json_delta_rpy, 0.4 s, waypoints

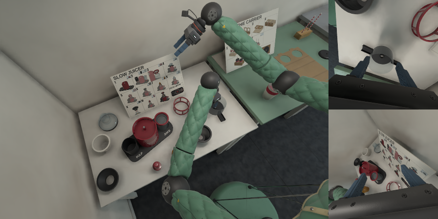R 943 -69 394, 23 71 -66, 74 -57 -36, 91. L 704 -126 149, -7 -20 -98, 100 -7 -6, 69. Base. Camera 454 347 972, 40 -25 -88, -61 -79 -5

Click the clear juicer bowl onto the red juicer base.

{"right": {"position": {"x": 0.0, "y": -0.9, "z": -0.3}}, "left": {"position": {"x": -10.2, "y": -69.3, "z": -34.5}, "rotation": {"roll": 10.6, "pitch": -4.1, "yaw": -2.5}}, "base": {"forward": -0.1, "left": 0.1, "turn_left": 0.0}}
